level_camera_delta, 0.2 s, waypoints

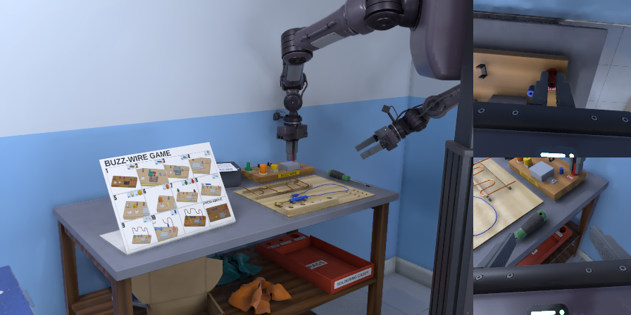R 440 370 1647, -84 54 7, 9 0 100, 110. L 205 413 1744, 0 100 0, 82 0 57, 11. Base. Camera 459, 0 23 97, 100 0 0

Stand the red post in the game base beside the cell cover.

R499501502500500500500 L501514498500500500496 B500500500
